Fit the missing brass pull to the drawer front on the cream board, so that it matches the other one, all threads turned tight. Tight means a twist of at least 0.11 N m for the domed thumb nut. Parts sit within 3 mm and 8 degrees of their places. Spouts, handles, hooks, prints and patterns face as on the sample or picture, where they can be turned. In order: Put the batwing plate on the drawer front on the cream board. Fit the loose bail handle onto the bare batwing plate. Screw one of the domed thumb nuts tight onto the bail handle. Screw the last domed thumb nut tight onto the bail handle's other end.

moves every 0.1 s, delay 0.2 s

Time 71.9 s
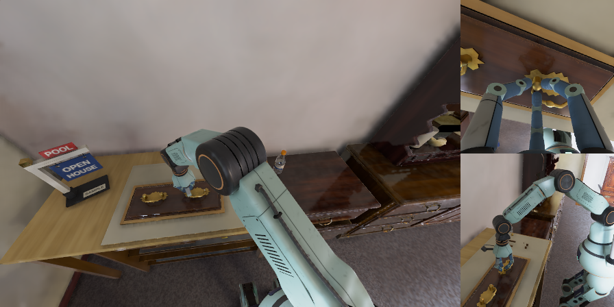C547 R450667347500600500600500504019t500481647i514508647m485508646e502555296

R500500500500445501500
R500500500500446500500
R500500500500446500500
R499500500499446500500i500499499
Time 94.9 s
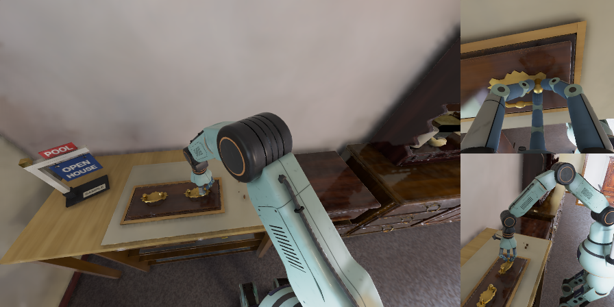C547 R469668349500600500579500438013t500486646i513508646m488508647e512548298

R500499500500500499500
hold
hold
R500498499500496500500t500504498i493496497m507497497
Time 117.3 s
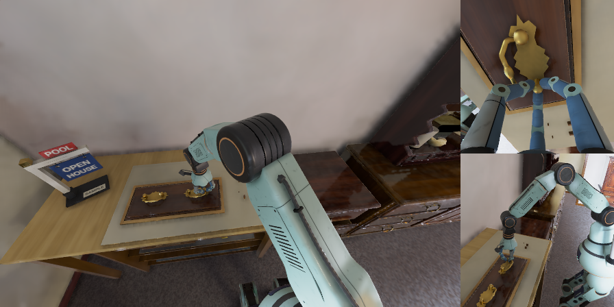C547 R470669349500600500565500576011t500487646i514505646m490507645e511549299

R500499501501516500500
R500499501501516500500
R500499501500516500500i472490482m519484485
R500499502500517500500
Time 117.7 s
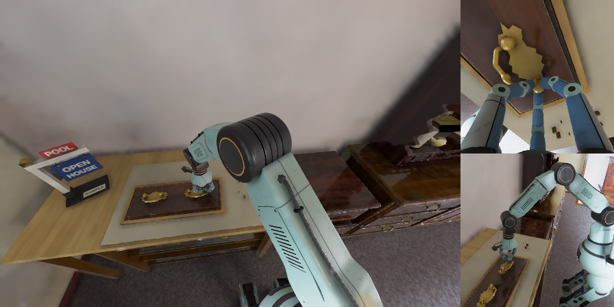C547 R470669349500600500583500556011t500487646i514505646m491508645e511548298

R500500502500517500500
R500500501500515500500
R500499501500511500500i471491481m518482484
R500499501501508500500
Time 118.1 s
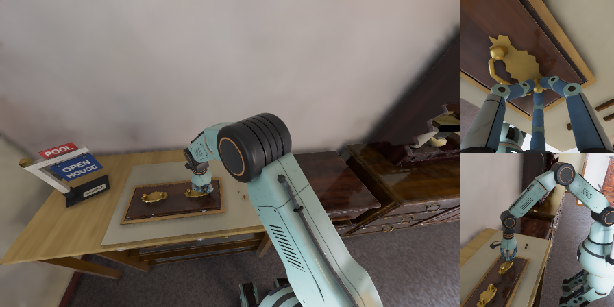C547 R470669349500600500594500535011t500487646i514504646m491509645e511549299

R500499501501506500500
R500499500500506500500t501520488i470493481m517480484
R500499500500506500500
R500499500500505500500
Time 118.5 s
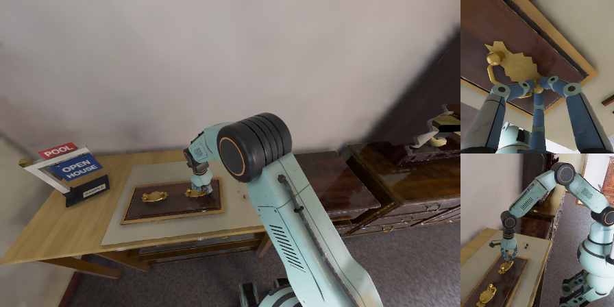C547 R470669349500600500597500525011t500487646i514504646m491509645e511548298

Rt501519489i470494482m517478484
hold
R500499500500501499500t501519489i471495482m517477483
hold
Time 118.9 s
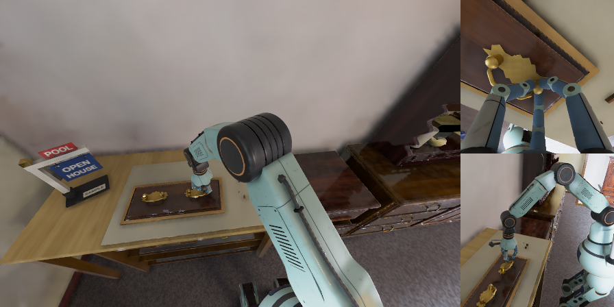C547 R470669349500600500598500521010t500488646i513504646m490509645e511548298

Rt501519489i470496482m517476483
hold
Rt501519489i470497482
R500500500500500500500t501519489m517476482
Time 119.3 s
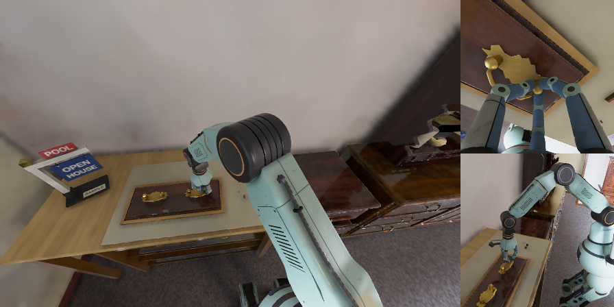C547 R470669349500600500598499521010t500487646i513504645m490509645e511549298

Rt501519489
Rt501519489m518476482
Rt501519489i471497482m518476482
Rt501519489
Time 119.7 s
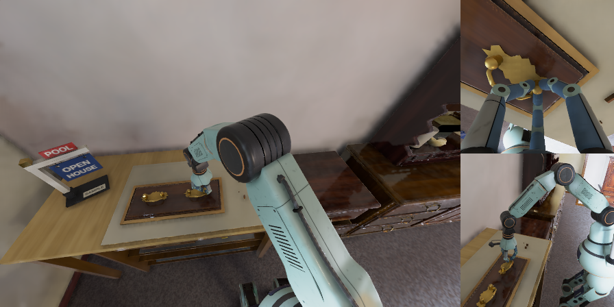C547 R470669349500600500598500521010t500488646i511505645m488508646e511549299

Rt501518490i474494484m519480483
R500500500500495500500t500508496i489497494m509491494
R500500500500488500500t500499500i501500500m501500500
R500499500500489500500t500497500i502501500m498501500
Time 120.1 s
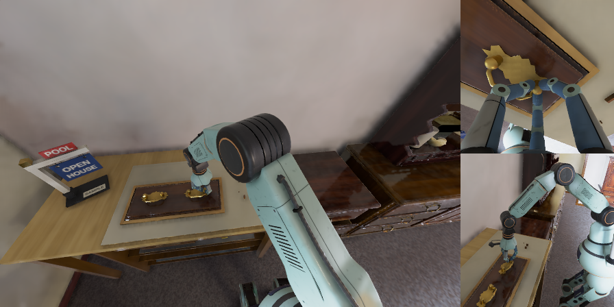C547 R470669349500600500597500522010t500487646i511505645m488508646e511549299

R500498500500495500500t500496500i503502500m497502500
R500495500t500495500i504504500m495502500
R500489499t500497500m496501500
R500481497t500486500i512508500m488506500
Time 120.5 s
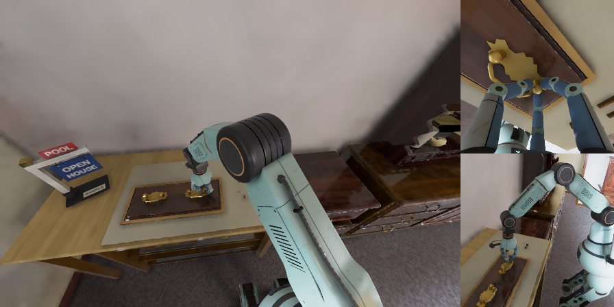C547 R470668349501600500594499534018t500483646i515507646m485510646e511549298

R501474495t500479500i518511500m483509500
R502467490
R502462485t500491500i510506500
R502464482
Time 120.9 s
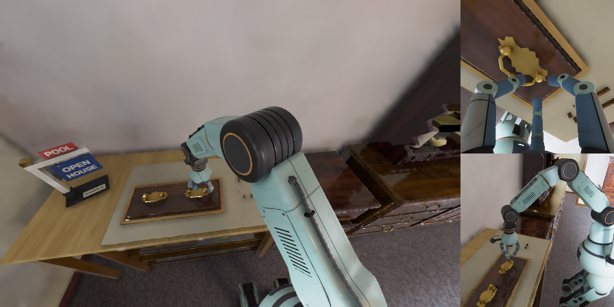C547 R470657347500600500594500534056t500463646i531517646m469518646e514541293

R502469483
R501477486
R501484490
R501491494
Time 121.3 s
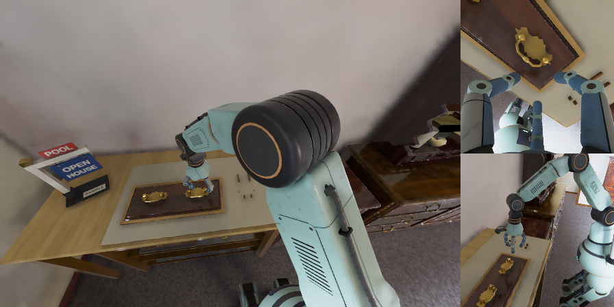C547 R471643340500600501594500534063t500460646i535520646m466520646e519532286

hold
hold
hold
R500500500500500501500
hold
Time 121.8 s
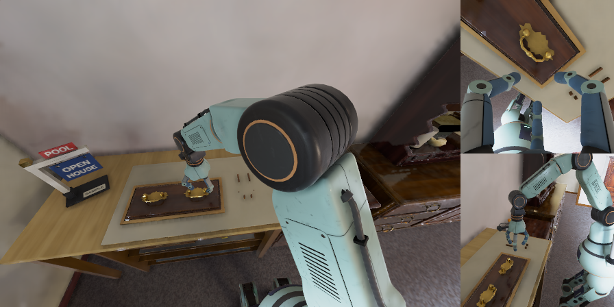C547 R471641338500600500594499534063t500460646i535520646m466520646e520530284

hold
hold
hold
hold
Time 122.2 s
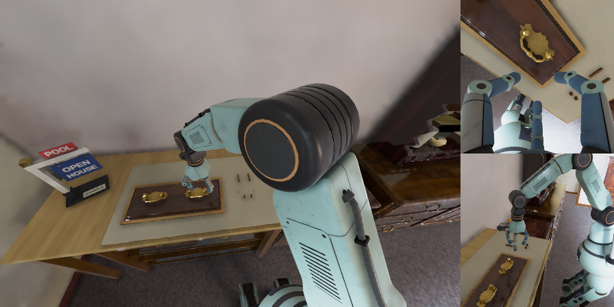C547 R471641338500600500594500534063t500460646i535520646m466520646e520530284

hold
hold
hold
hold
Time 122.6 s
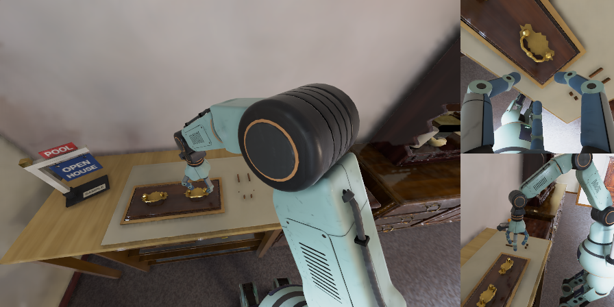C547 R471641338500600500594500534063t500460646i535520646m466520646e520530284

hold
hold
hold
hold
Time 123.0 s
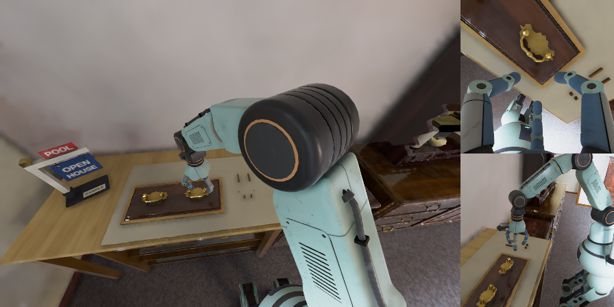C547 R471641338500600500594500534063t500460646i535520646m466520646e520530284

done
